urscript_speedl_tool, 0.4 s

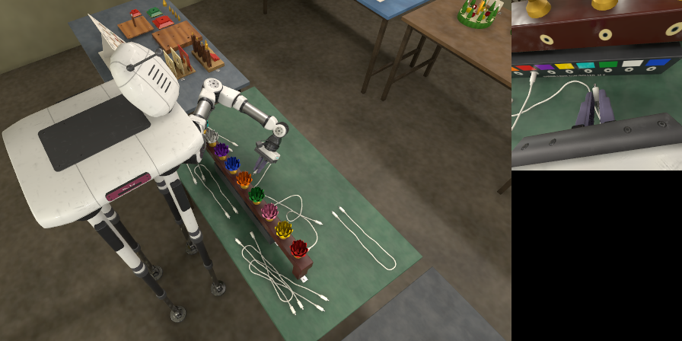R -20 1365 952, -49 75 -45, -71 -4 71, 10. Base. Camera 2248, -2 82 57, 100 2 0

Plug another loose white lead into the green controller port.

speedl(in_tool([-0.032, 0.048, 0.082, -0.21, 0.11, 0.35]), a=5)
rq_move(254)
set_base([0.000, 0.000, 0.000])
